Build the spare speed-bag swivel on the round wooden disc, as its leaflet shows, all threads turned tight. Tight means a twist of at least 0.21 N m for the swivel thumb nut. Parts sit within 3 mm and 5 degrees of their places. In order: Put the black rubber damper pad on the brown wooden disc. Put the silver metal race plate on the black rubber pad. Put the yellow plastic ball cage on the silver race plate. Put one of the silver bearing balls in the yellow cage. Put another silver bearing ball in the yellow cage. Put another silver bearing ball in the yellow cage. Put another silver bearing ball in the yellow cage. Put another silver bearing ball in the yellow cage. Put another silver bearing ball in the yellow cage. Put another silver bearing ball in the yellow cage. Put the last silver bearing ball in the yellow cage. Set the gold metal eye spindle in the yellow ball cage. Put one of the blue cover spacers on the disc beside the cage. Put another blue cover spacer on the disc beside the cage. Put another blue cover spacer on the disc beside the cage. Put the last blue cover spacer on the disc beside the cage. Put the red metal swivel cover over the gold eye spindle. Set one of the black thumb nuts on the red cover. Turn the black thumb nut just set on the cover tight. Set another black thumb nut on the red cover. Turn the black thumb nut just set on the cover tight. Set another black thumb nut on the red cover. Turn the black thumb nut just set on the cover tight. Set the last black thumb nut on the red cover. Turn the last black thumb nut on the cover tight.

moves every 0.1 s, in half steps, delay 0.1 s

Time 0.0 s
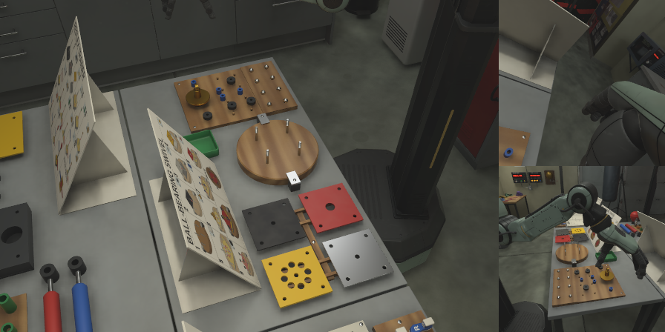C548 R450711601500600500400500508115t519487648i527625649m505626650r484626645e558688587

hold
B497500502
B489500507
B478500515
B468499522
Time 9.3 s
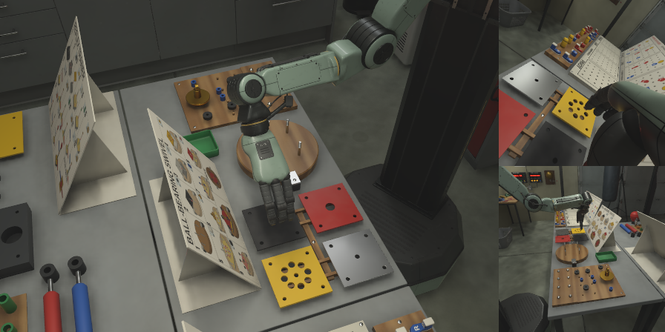C548 R508735439504600501529500404115t520476642i527636643m505636644r484637639e568677506

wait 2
R500510500e500510500
R500526500e500526500
R500540500e500538500
R500550500e500540500
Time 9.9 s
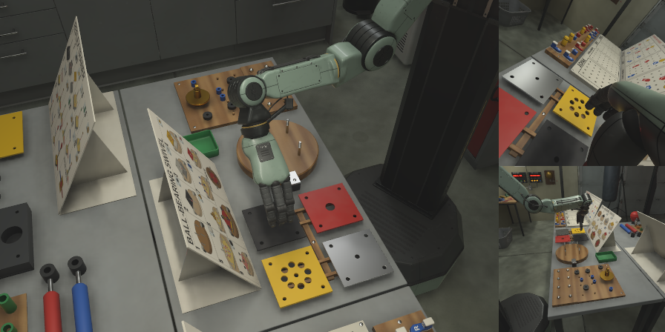C548 R508739439504600501529500404115t520476642i527636643m505636644r484637639e568682506

R500548500e500540500
R500542500e500540500
R500536500e500540500
R500536500e500540500
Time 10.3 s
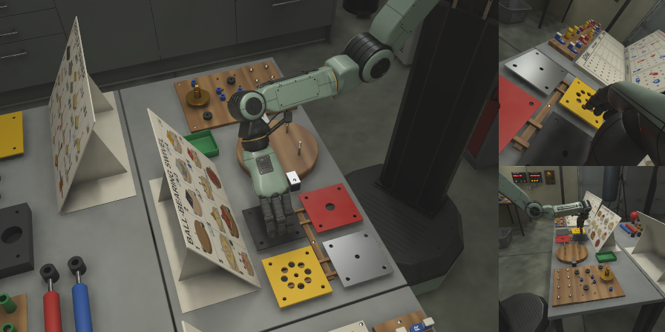C548 R508749439504600501529500404115t520476642i527636643m505636644r484637639e568691506

R500532500e500540500
R500518500e500530500
hold
hold
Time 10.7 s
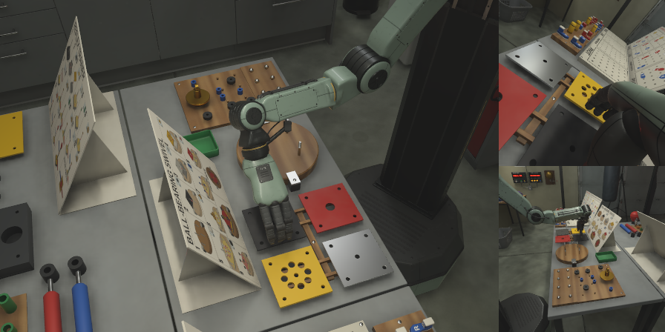C548 R508755439503600501529500404115t520476642i527636643m505636644r484637639e568697506

hold
hold
R500502500
R504512500500498500500
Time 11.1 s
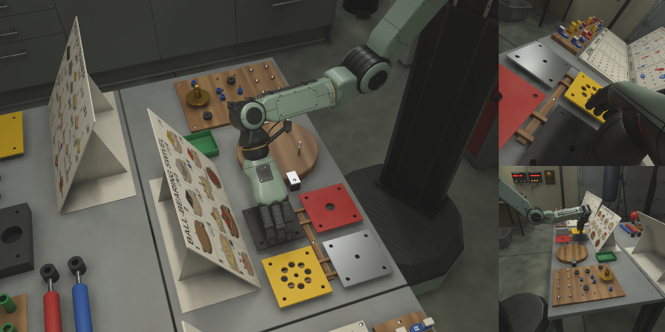C548 R508755439504600501529500404115t520476642i527636643m505636644r484637639e568697506

R507522498500496500500
R507534498500496500500
R504540500
R500536500
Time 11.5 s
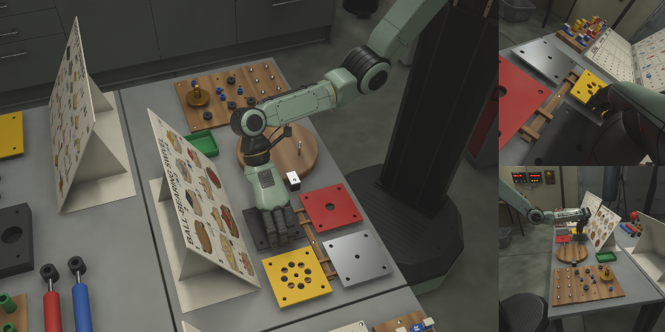C548 R509762439504600501531500405115t520476642i527636643m505636644r484637639e568697506

R500526500
R500514500
hold
hold
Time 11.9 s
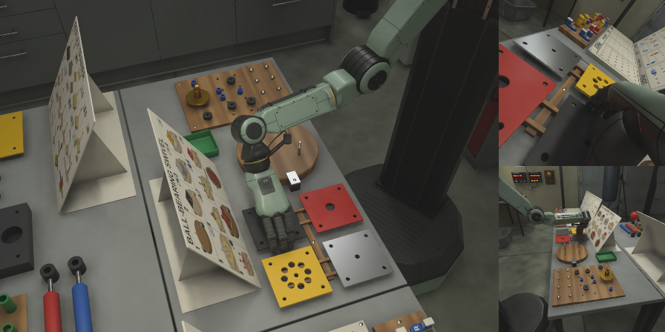C548 R509765439504600501531500405115t520476642i527636643m505636644r484637639e568696506

hold
Rt500502501i500498501m500498501r500499501
Rt500506503i500495503m500495503r500495503
Rm500495503
Ri500501500m500495503r500495503
Rt500501500i500499500m500501500r500496503
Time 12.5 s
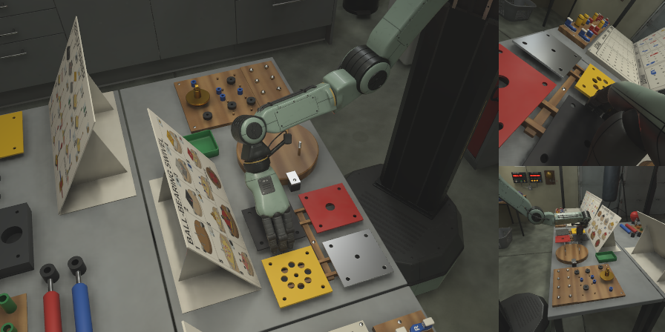C548 R509765439504600501531500405115t520481644i527633645m505632646r484632642e568696506

Rt500505501i500496501m500499499r500496503
Rt500515503i500489504m500496500r500499501
Rt500524505i500485505m500492502r500494501
Rt500526505i500484505m500492502r500493502
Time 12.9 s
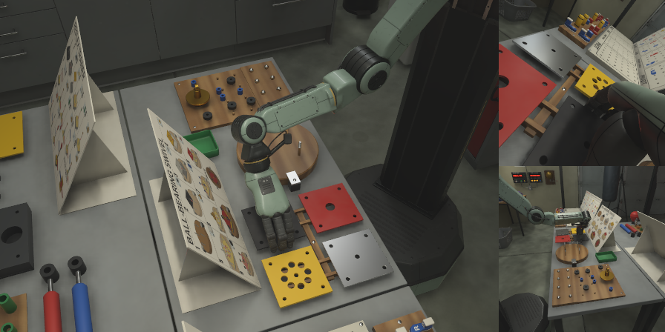C548 R509765439504600501531500405115t520485645i527631646m505630646r484630644e568697506

hold
Rt500523504i499486504m500494501r500495501
Rt500521504i500488504m500496501r500495501
Rt500518503i500489503
Rt500520504i500487504r500496501
Rt500532504i499480505m500491501r501494502
R500500500t500534503i499479505
R500488500t500536504i500477506m500489502r501493502
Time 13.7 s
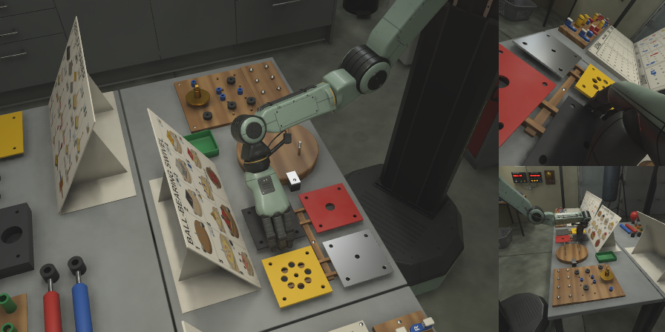C548 R509765439504600501531500405115t520486646i527630646m505629647r484629644e568696506

R500472500r500492502
R500450500
R502434505500504500500
R503432520500516500500
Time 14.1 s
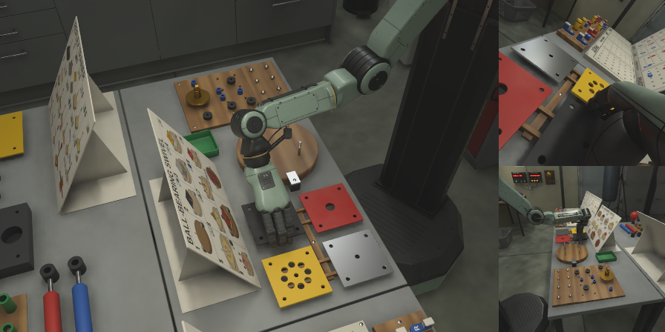C548 R509757439503600501530500405115t521486647i527630646m505629648r484629644e570698507

R503438537500526500500
R503454546501532498500t498536503m501490501r501492502
R504470549501536498500
R504482549501536498500
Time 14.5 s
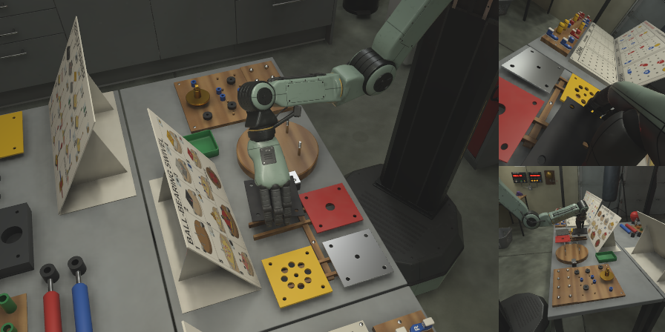C548 R510745448503600500510500400115t521486647i527630646m505629648r484629644e577705514

R504490551501536498500
R504496551500536500500
R504500551500536500500
R504500551501536498500t497535503
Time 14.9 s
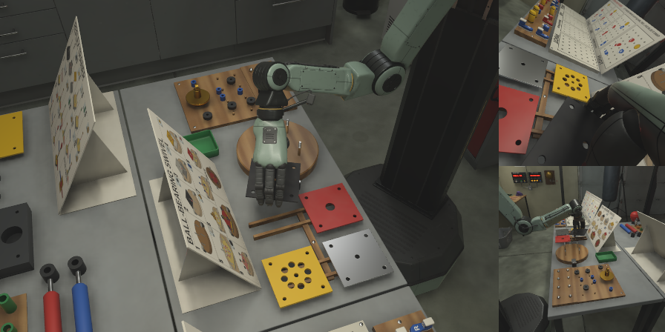C548 R511743459503600499481499402115t521486647i527631646m505629648r484629644e587712522

R504500551502538501500
R504500549502538501500
R504500549500536500500
R504500551500536500500
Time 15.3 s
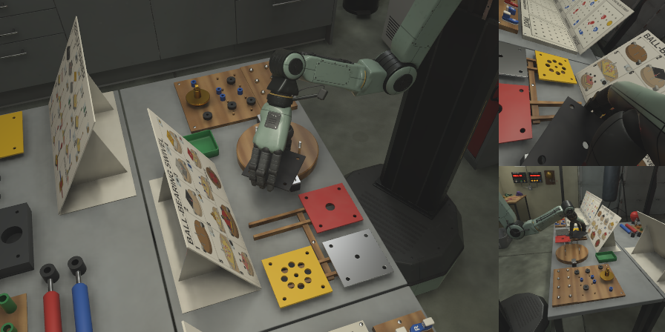C548 R512743470503600498453499412115t520486647i527631646m505629648r484629644e597716527

R506500552503536499500
R504500549503536499500
R504500549502536501500
R504500549502536501500
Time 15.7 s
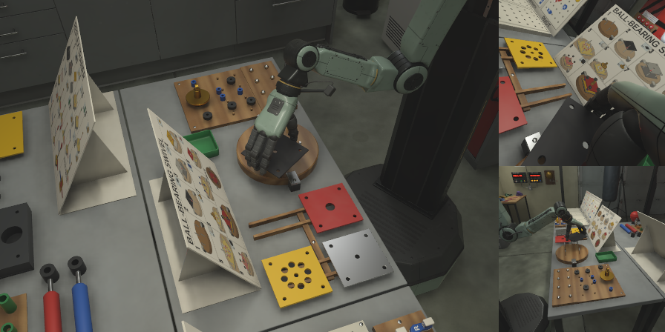C548 R513743482503600497430500429115t520486647i527631646m505629648r484629644e606718531

R504500551500536500500
R504500551500536500500t496535503r501491502
R504500549502536501500
R505504543502532501500
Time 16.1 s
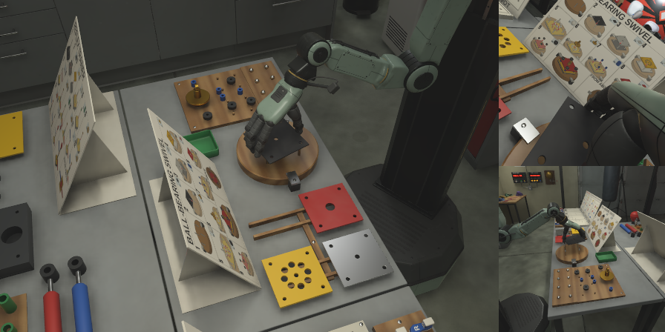C548 R514743493502600496413500452115t520486647i527631646m505629648r484629644e614720534

R503510536503526499500
R501516526502518501500
R500520515500512500500
R502516507
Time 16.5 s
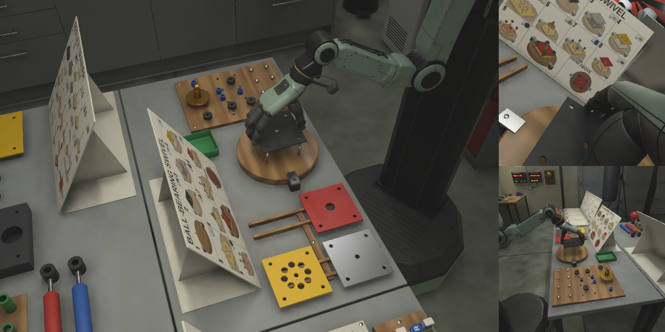C548 R514745500501600496405500468115t519486647i527631646m505629648r484629644e619720535

hold
hold
hold
R501500498
R503504499496500499500t498534503r500490503
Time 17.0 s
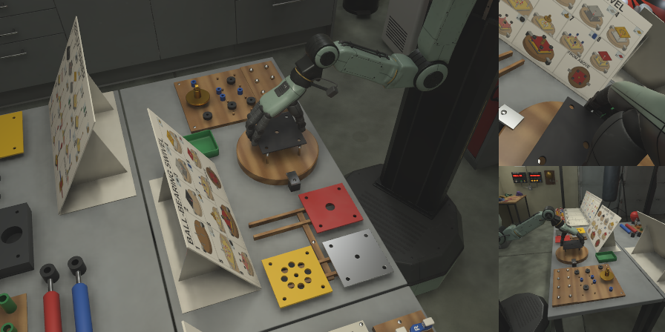C548 R514747501501600496405500469115t519486647i527631646m505629648r484629644e619720535

R503508499495502496500
R503510499497502497500
R501510498498500499500r501489503
R500512500
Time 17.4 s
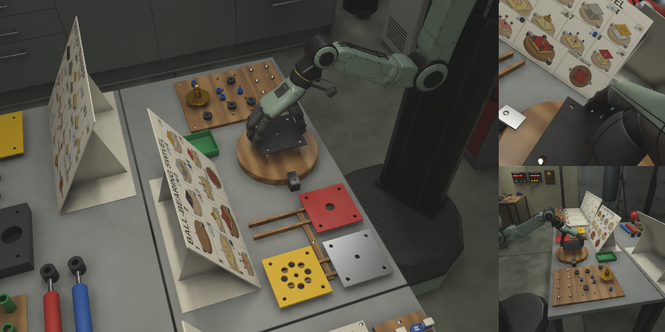C548 R515748500503600493405501470115t519486647i527631646m505629648r484629644e620720535

R500516500
R500512500
R500510500r500488503
R500510500
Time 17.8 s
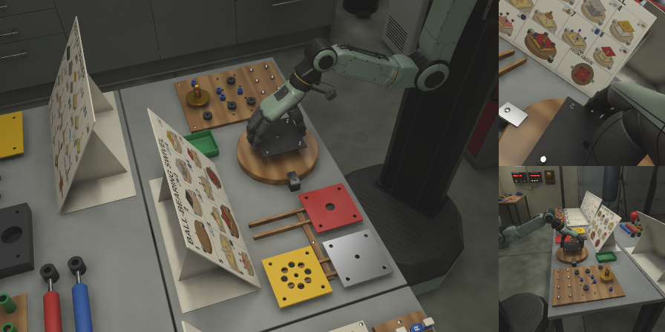C548 R515751500503600493405501470115t519486647i527631646m505629648r484629645e621720535

R500510500
R500510500
R500510500
R500510500
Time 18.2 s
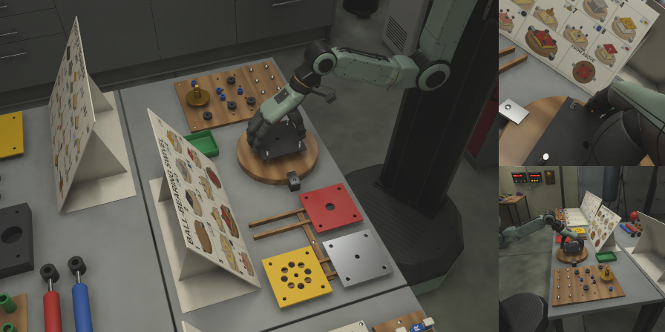C548 R515754500503600493405501470115t519486647i527631646m505629648r484629645e621720535

R500510500
R500510500
R500510500
R500510500
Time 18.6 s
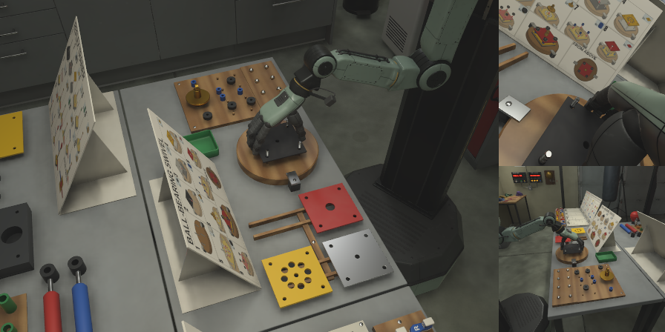C548 R515756500503600493405501470115t519486647i527631646m505629648r484629645e622720535

R500508500
R500504500t499533503i499477505r501487503
hold
hold
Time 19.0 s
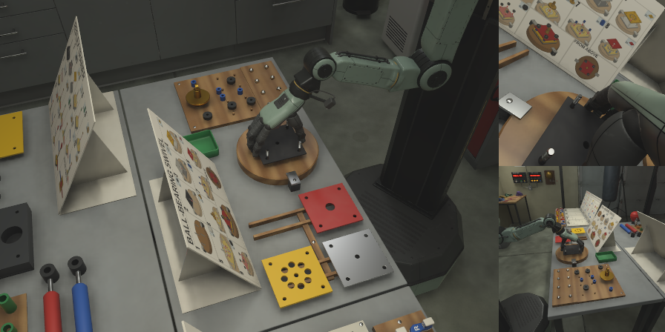C548 R515758500503600493405501470115t520486647i527630646m505629648r484629645e622720536

Rt498520503i500486504m500494501r500493502
Rt499503501i500498501m500499500r500499500
Rt499500500i500501500m500501500r500501500
Rt499500500m500501499r500501499
Rt500501501i500501499m500501499r500501499
Rt500501501i500501499m500501499r500501499
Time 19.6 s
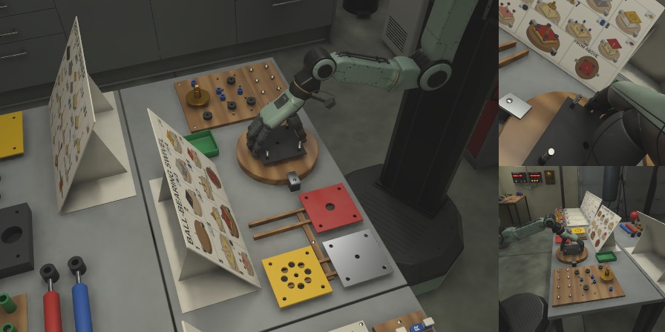C548 R515758500503600493405501470115t520483646i527632646m505630647r484630644e622720536

Rt500498500i500504497m500505497r500505497
Rt500494497i500508494m500509494r500507496
Rt500490494i500508493m500510493r500507495
Rt500493495i500505496m500506496r500503497
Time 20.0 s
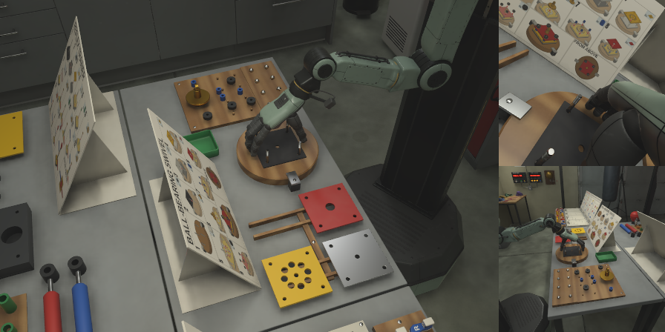C548 R515757500503600493405501470115t520478644i527639640m505639641r484637640e622720536

Rt500498498i500501500m500501500r500500499
Ri500498502m500498502
Ri500497502m500497502
Ri500497502m500497502
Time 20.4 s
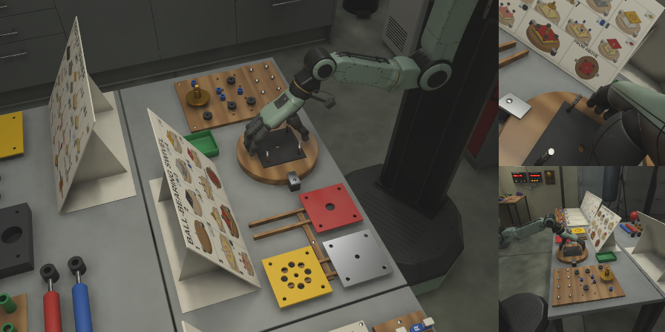C548 R515757500503600493405501470115t520476641i527639640m505639642r483637639e622720536

Ri500497502m500497502
hold
hold
hold
R500492500
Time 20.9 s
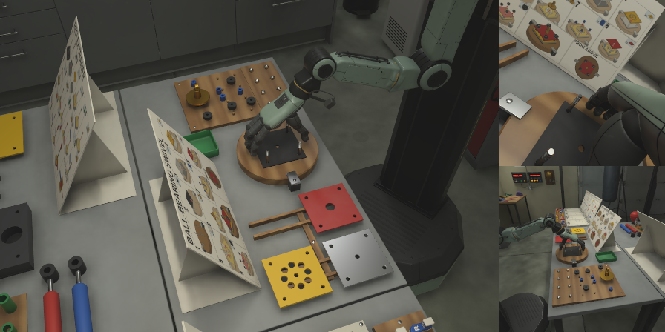C548 R515757500503600493405501470115t520476642i527636642m505636644r484637639e622720536

R500474500
R501452496500498500500
R508432486500492500500
R517434468500484500500
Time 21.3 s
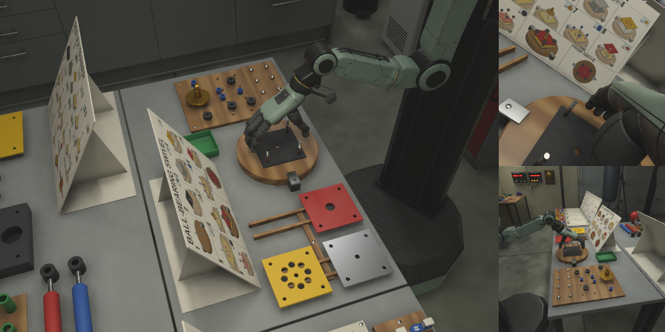C548 R515750500503600493405500469115t520476642i527636642m505636644r484637639e620720535

R527462448501474498500
R532488435501466498500
R536498430500464500500
R535500432500466500500
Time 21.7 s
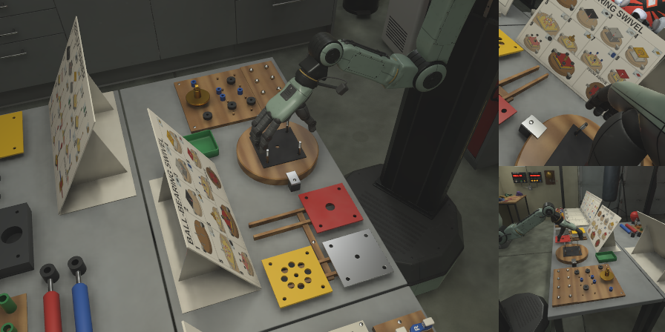C548 R521742488504600495414501449115t520476642i527636642m505636644r484637639e618720534

R535500432500464500500
R535500432498464499500
R535502432498464499500
R536500430500464500500
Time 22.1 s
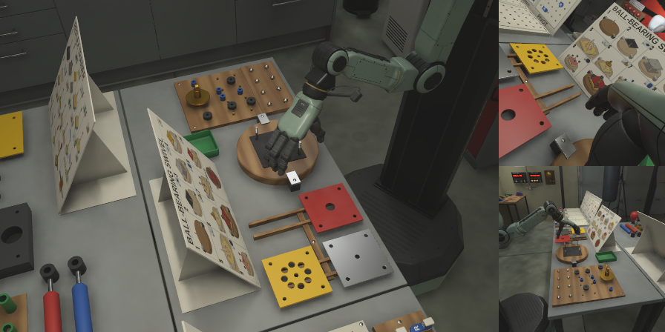C548 R529742473505600497431501428115t520476642i527636642m505636644r484637639e615720531

R536500430500466500500
R537502433498466499500
R537500433498464499500
R535500432498464499500
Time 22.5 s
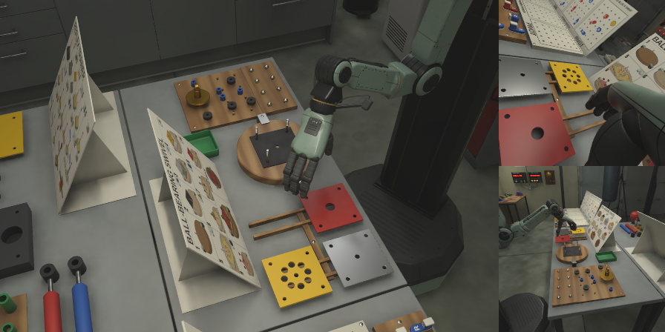C548 R537743457505600498453501412115t520476642i527636642m505636644r484637639e611719527

R533500431498466499500
R535500432498466499500
R535500432498464499500
R537500433497464501500
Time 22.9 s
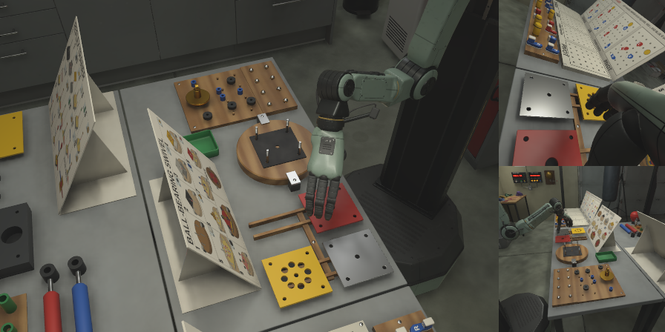C548 R545743442505600500479501402115t520476642i527636642m505636644r484637639e606717520

R535500432499466502500
R535502432500466500500
R535504432498466499500
R534514434498466499500
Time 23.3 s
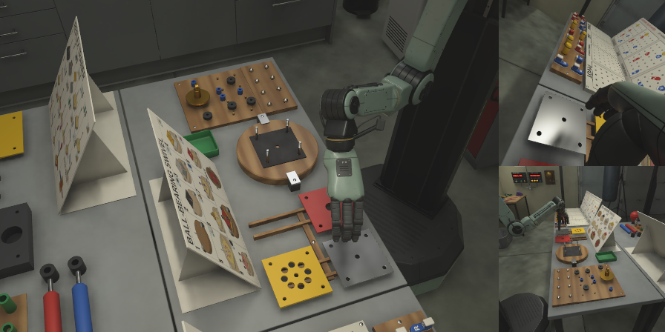C548 R553743427504600501506501400115t520476642i527636642m505636644r484637639e601714511

R534532436498466499500
R530544445497472501500
R517546468497484501500
R507538488498494499500
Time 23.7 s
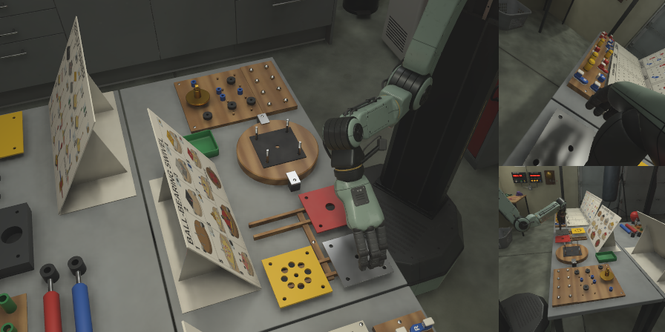C548 R560750414503600502529501404115t520476642i527636642m505636644r484637639e599711504

R501520498
hold
hold
hold
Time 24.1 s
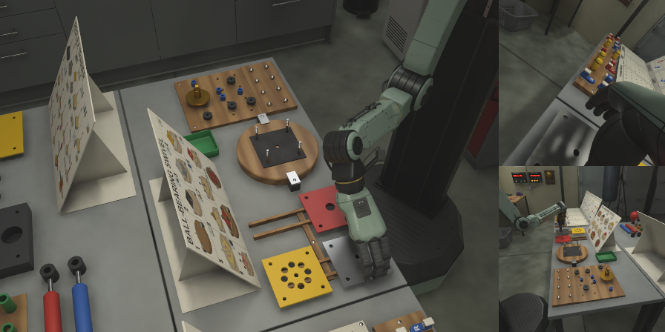C548 R560754413504600501531500405115t520476642i527636642m505636644r484637639e599711504

R496514499
R493528497
R493540497
R496548499
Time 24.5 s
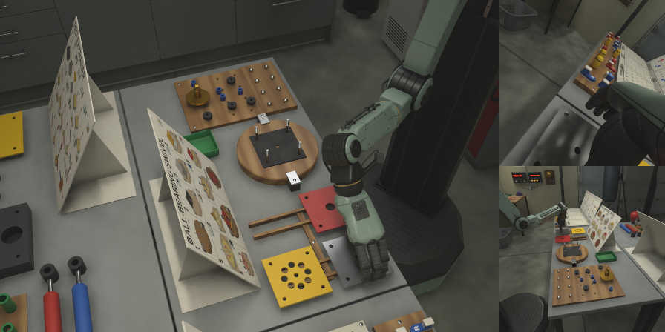C548 R559758412504600501530500405115t520476642i527636642m505636644r484637639e598711504

R500544500
R502532501
R500516500
R500506500
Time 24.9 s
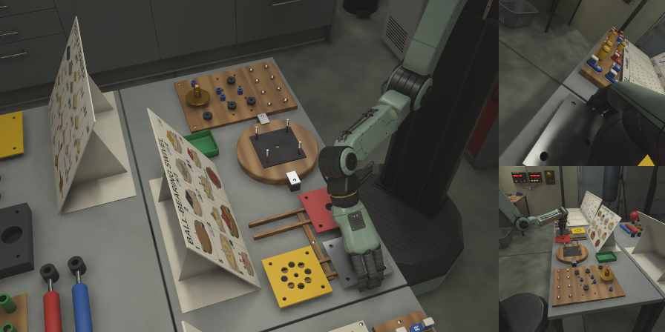C548 R559767412504600501530500405115t520476642i527636642m505636643r484637639e598711504

hold
hold
Rt500502501i500499501m500499501r500499501
R500504500502500501500t500505503i500496503m500496503r500496503
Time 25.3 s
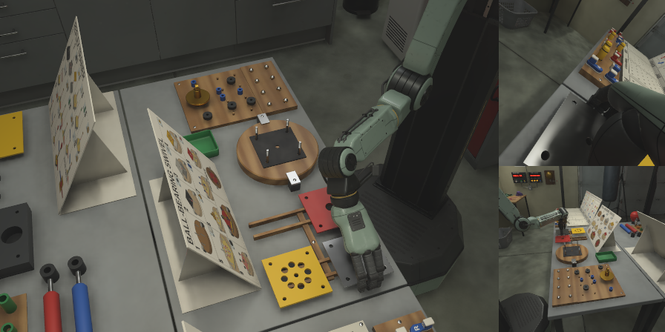C548 R559767412504600500530499405115t520476642i527636642m505636643r484637639e599711505

hold
Rt500504502i500495503m500496503r500495503
Rt500504502i500500499m500495503r500496502
Rt500513503i500492502m500496500r500495503
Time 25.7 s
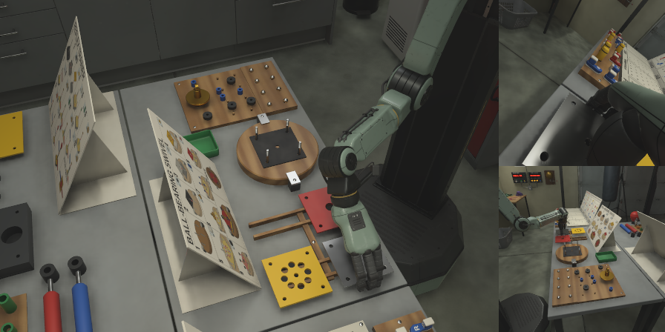C548 R559766412503600499530498405115t520480644i527633645m506634646r484631642e599711505

Rt500524505i500486505m500493501
Rt500526504i500485505m500492501r500496501
Rt500526504i499485504m500492501r500494502
Rt500525504i499483504
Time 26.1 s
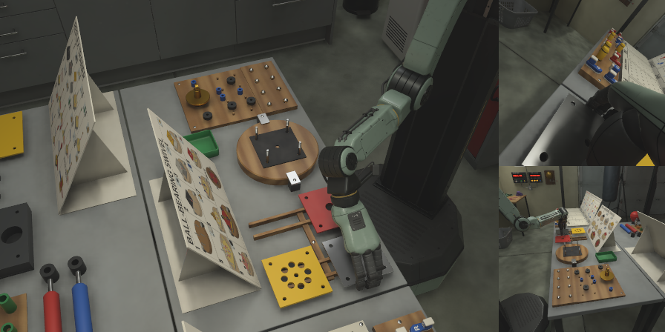C548 R559766412503600500530499405115t519486646i527631645m506630645r484629644e599711504

Rm500494501r500495501
Rr500494502
R501508503
Rt501530504i500482505m500494502r501494501
Rt501533504i500480505m500493502r501493502
R501506503
R501496503r500493502
R502482501m500492501
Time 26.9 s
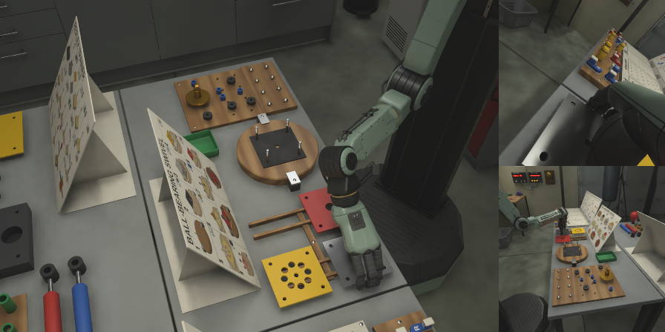C548 R559766412503600500531499405115t520487646i527632645m505630646r484630644e599711505

R500454500i499478506r500491502
R497428501500502500500
R492410516500508500500t497532503r501492502
R482408534500516500500
